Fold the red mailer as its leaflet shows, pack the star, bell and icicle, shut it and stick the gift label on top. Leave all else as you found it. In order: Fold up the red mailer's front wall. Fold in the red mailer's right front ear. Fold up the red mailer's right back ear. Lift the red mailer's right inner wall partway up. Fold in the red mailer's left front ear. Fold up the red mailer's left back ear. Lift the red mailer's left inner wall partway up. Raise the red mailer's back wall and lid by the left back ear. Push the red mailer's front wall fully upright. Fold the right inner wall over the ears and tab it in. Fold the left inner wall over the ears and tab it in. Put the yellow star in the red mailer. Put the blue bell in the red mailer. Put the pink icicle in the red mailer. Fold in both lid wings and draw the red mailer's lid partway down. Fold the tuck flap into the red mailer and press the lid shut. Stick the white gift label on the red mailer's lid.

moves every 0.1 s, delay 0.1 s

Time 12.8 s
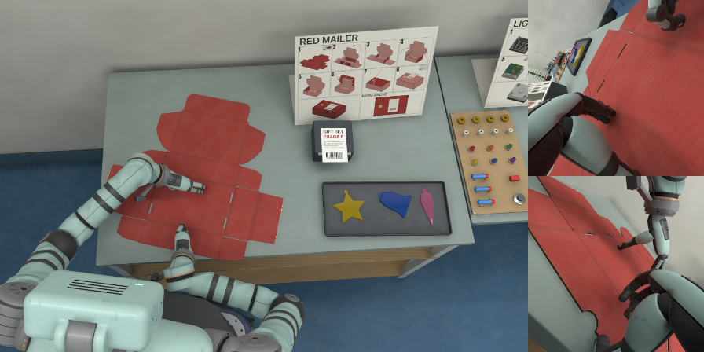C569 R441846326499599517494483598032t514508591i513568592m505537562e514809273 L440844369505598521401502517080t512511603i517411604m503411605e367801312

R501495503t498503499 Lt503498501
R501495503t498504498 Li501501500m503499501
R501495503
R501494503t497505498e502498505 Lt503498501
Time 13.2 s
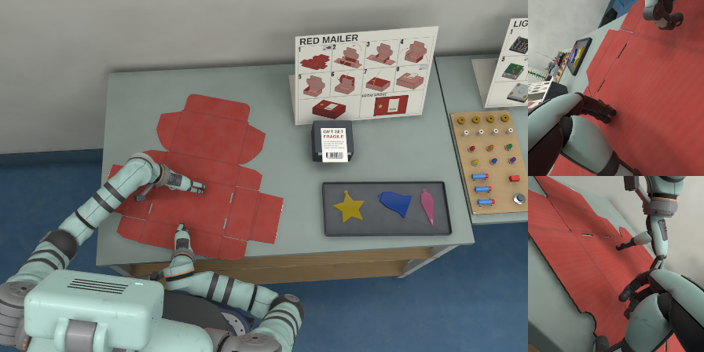C569 R441846326499599517495483598033t514507592i513568592m505537562e514809272 L440844369506598521401502517080t512511603i518411604m503411605e367801312

R501494503t497506498
R501494503t497506497
R501494504 Li500502501
R501494504t498506497
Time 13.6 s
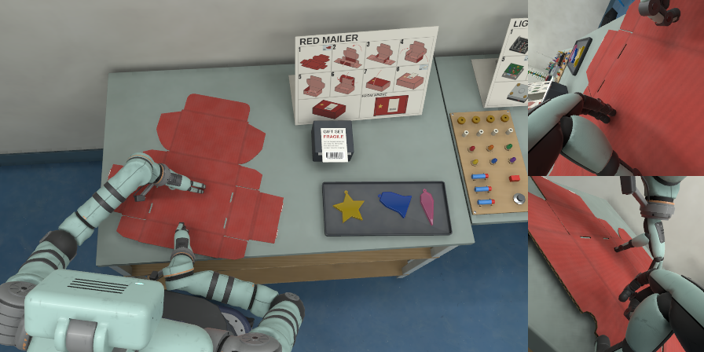C569 R441844326499599517495483598031t513509592i513568592m505537562e514809273 L440844369506598521401502517080t512511603i518411604m503410605e367802312

R502493504
R502493504t498505497 Li500503501m504500501
R501494504 Lt505498501i500504501m504501501
R501494504t498504497 Li500505501
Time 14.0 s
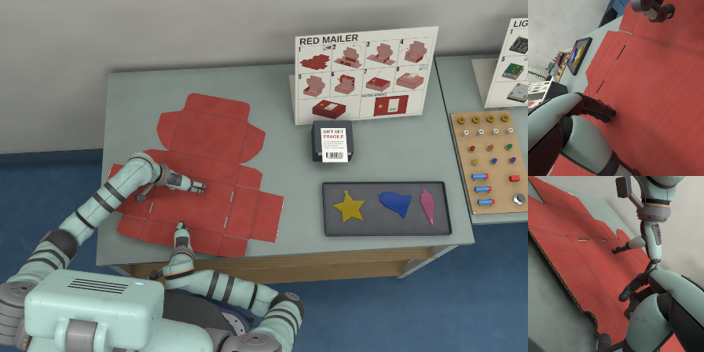C569 R441842327499599517495483598030t513510591i513568592m505537562e514809273 L440844369506598521401502517080t511511603i518411604m503409605e367802312

R501494504 Li501505501
R500495502t500498500 Lt505498501i501506502m504502501
R500495501t501496501 Lt505498501i500508502
R501495501 Li500509502
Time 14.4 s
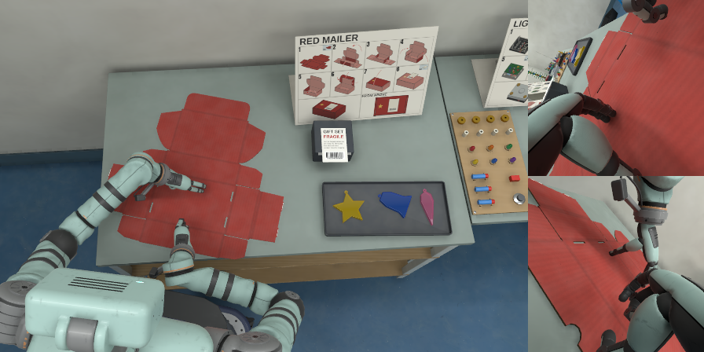C569 R441840328499599517495483598025t511514589i513568592m505537562e514808274 L440844369506598521401502517080t512511603i518412604m504409605e367802312

R501495501t501497501 Li500509502m504502500
R501495501 Li500511503
R500495502 Lt505497501i500512503m503502500
R500495501 Li501512503
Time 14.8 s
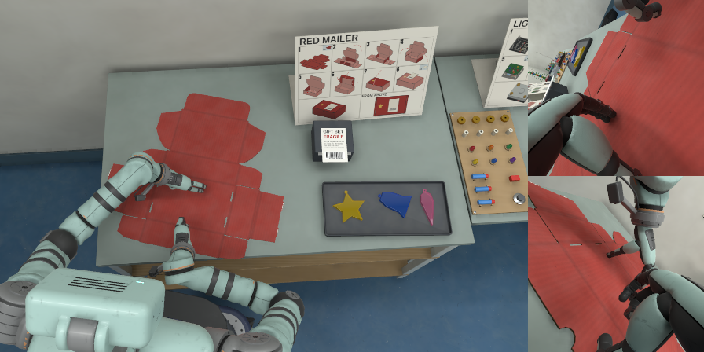C569 R442839329500598517495483598030t512510591i513568592m505537562e514808274 L440844369506598521401502517080t512511603i517413604m505410605e367802312

R499496494 Li501512502
R497499487501500500500 Li501513502
R497507486505500500500e503502493 Lm500502501
R497516488509500500500e506500495 Lt505496502i502513503
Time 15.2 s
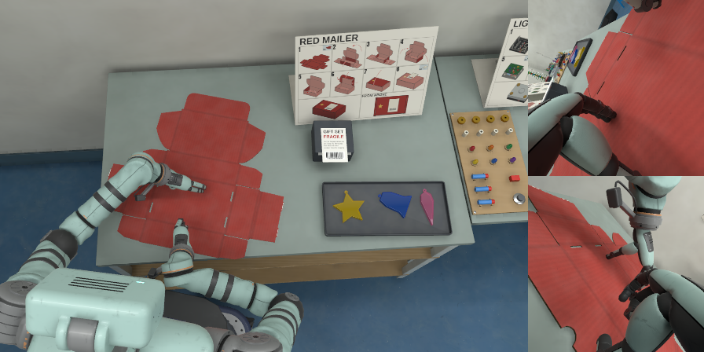C569 R441838326499598519495481598030t512510591i513568592m505537562e514809272 L440844369506598521402502517080t513512603i517414605m505410605e367801312

R498517492511499501500
R499513496510499501500
R500507498506500500500 Lt504495501m499502500
hold
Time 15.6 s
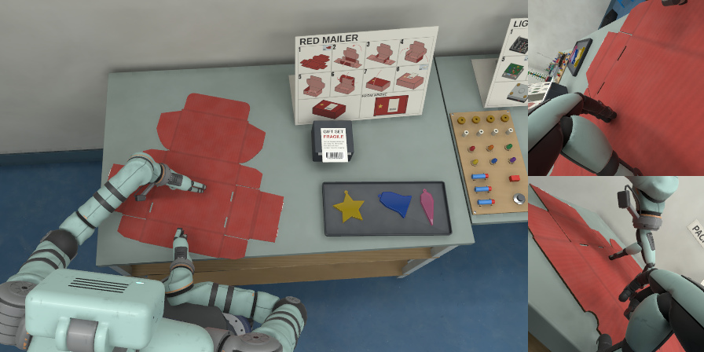C569 R440844323498595532494468594030t512510591i513568592m505537562e516809270 L440844369506598521401502517080t513511603i517414605m505411605e368801312

Li503512502
Lt504495502m499501501
hold
hold
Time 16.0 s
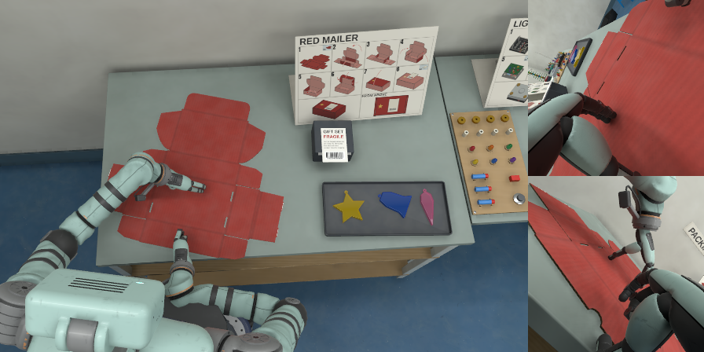C569 R440845323499594534494466594030t512510591i513568592m505537562e516809270 L440844369506598520401502517080t513511603i517414605m504411605e368801312

R500499501 Lt503495501m499500500
Li503513503
R500499501 Li504513503
Lm499499500
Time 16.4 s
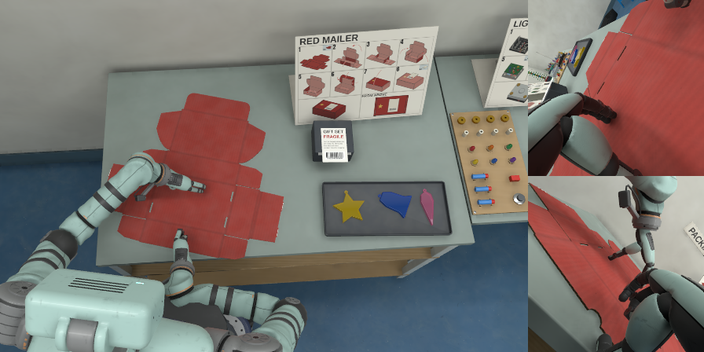C569 R440845323499594534494466594030t512510591i513568592m505537562e516809270 L440844369506598521401502517080t513511603i517414605m504411605e367801312

Li504512502m500499500
Lt502495501
hold
Lt502494501
Lt502494501i503513503
hold
Lt501496500
hold
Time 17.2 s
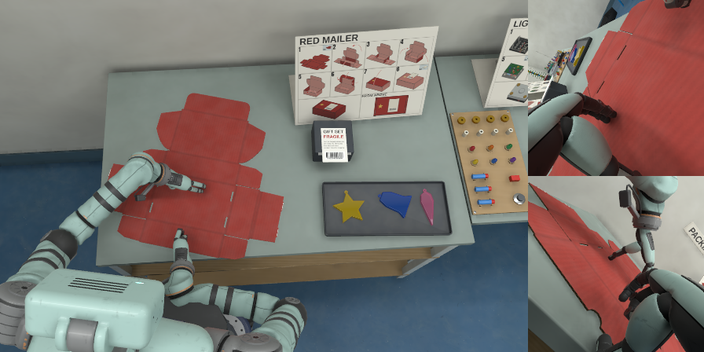C569 R440845323499594534494466594030t512510591i513568592m505537562e516809270 L440844369505598521401501516080t514509603i517413605m503410605e367801312

R500500500499500500500 Lt501497500i504513503
R501504502492500500500 Lt501496501
R503507505484500500500
R503505506487499500500
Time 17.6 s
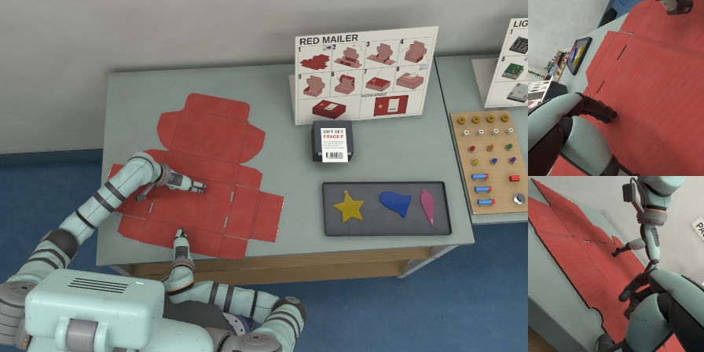C569 R441846324499597522495478597030t513510591i513568592m505537562e515809271 L440844369505598521401502516080t513510603i517414605m503410605e368801312

R502503506
R502502507499500500500
R502501507 Li504512502
R502501505
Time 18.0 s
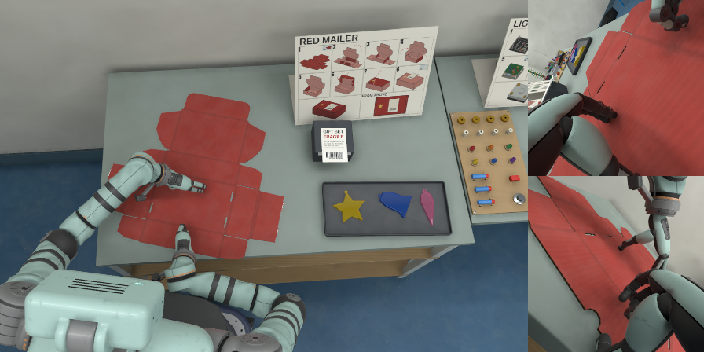C569 R441847326498599517494483598030t513510591i513568592m505537562e515808273 L440844369505598521401502516080t513510603i517414605m503410605e368801312

R501501504e501497505
R501499504
R501497503t499502499
R501496503t499503499
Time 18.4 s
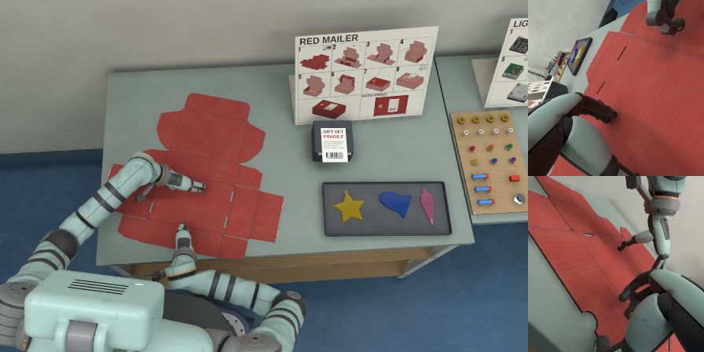C569 R441846327498599517494483598032t514507592i513568592m505537562e515808274 L440844369505598521401502516080t513509603i518414605m503410605e368801312

R501495502t499504499
R501495502t498505498
R501495503
R501495503
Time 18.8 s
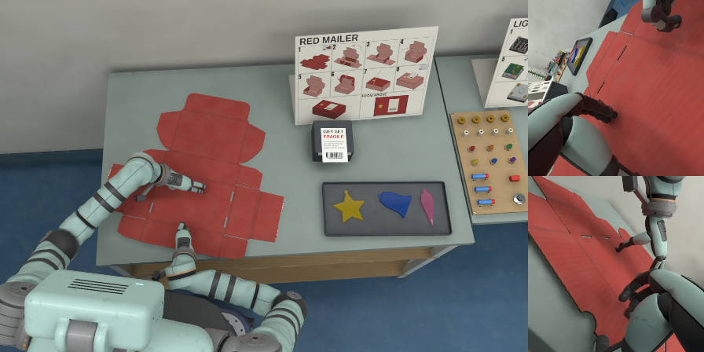C569 R442845327498598517494483598032t514508592i513568592m505537562e515808274 L440844369505598521401502516080t513509603i518414605m503410605e368801312

R501495504t497505498
R501494504t497506497
R501494504
R501495504t497506497
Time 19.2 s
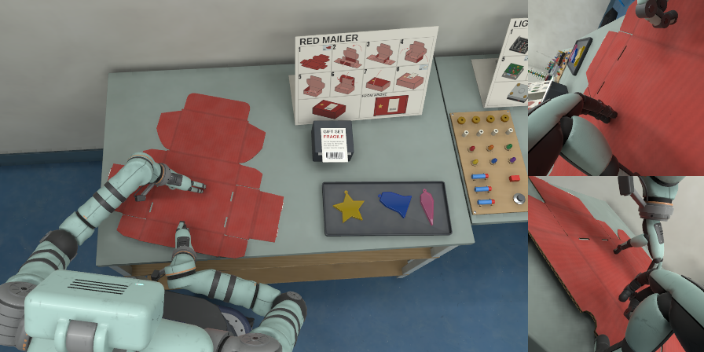C569 R442843327498598517494483598031t514509592i513568592m505537562e515808274 L440844369505598521401502516080t513509603i518414605m503410605e368801312

R501494505t497505497
R501494505 Li503512503
R501494505
R501495505t497505496 Li503511502
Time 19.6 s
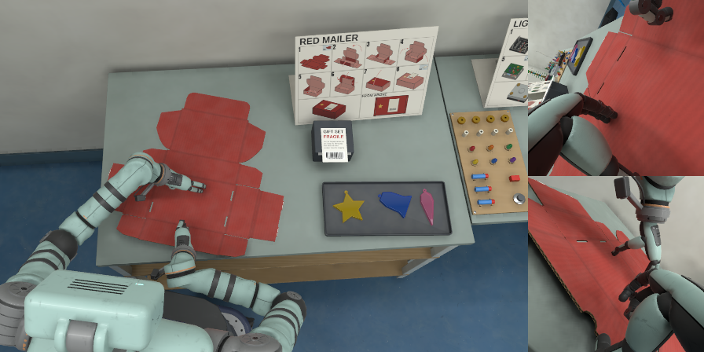C569 R442841327498598517494483598030t513510591i513568592m505537562e515808274 L440844369506598521401502516080t512509603i518415605m503410605e368801312

R501495505t496505496
R502494505
R501495502t501497501 Lt503497501i504511502
R500495501t503495502 Lt503497500
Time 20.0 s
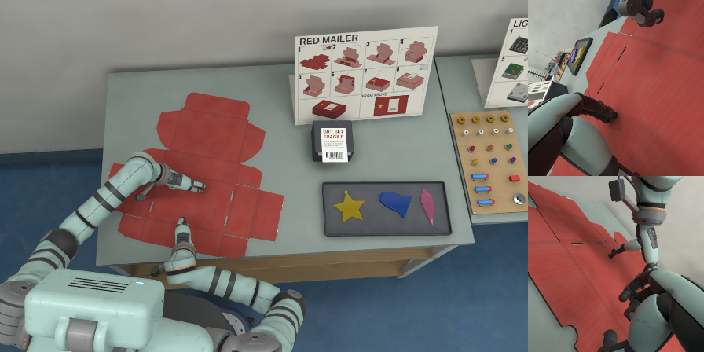C569 R442839329498598517494482598025t510515589i513568592m505537562e515807275 L440844369506598520401502516080t512509603i518415605m503410605e368801312

R500495501
R500496501t501497501
R500496500e501498504
R499496495
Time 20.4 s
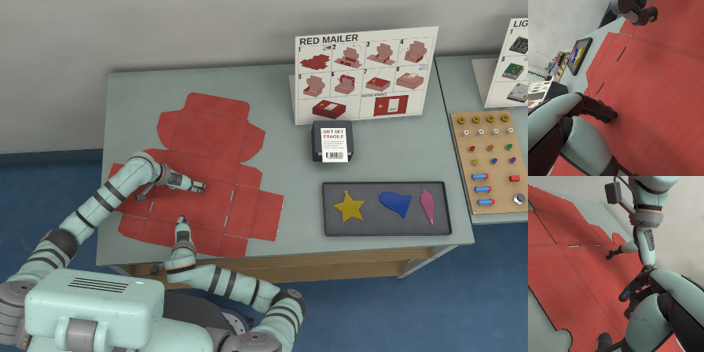C569 R442838330498598518494482598029t513510591i513568592m505537562e515807275 L440844369506598520401502516080t513508603i518415605m503410605e367801312

R498498488 Lt503497501
R497506486504500500500
R497515488509500500500
R498517492511500500500
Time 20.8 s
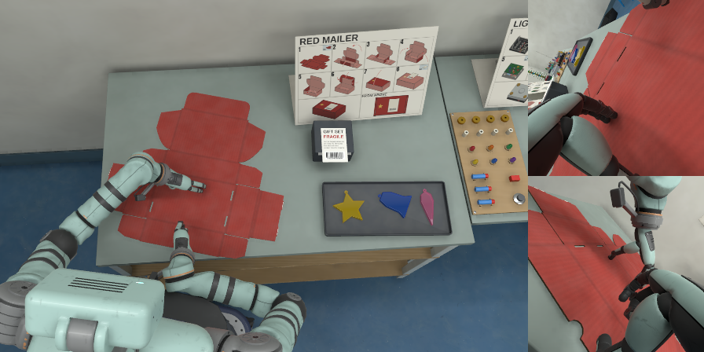C569 R441840325498598522494478597030t513510591i513568592m505537562e515808273 L440844369506598521401502516080t513508603i518415605m503410605e367801312

R499514495511500501500
R500507498507500501500 Lt504497501
hold
R500500500
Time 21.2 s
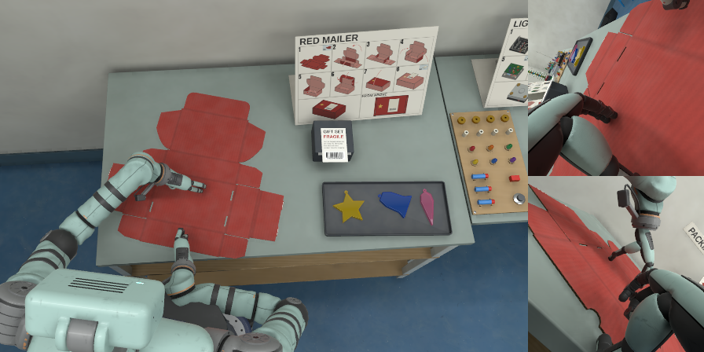C569 R441845324498594534494466594030t513510591i513568592m505537562e516809270 L440844369505598521401502516080t513508603i518415605m503410605e367801312

hold
Lt504497500
hold
Li503511502
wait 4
R501504504490500499500e499497508
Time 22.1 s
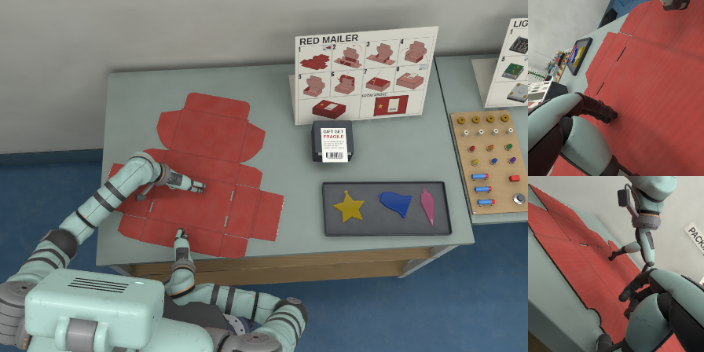C569 R441845324498594534494466594030t513510591i513568592m505537562e516809270 L440844369505598521401502517080t513508603i518415605m503410605e367801312

R502508507482500498500e497496512
R502505506487500499500
R502503506
R502502507
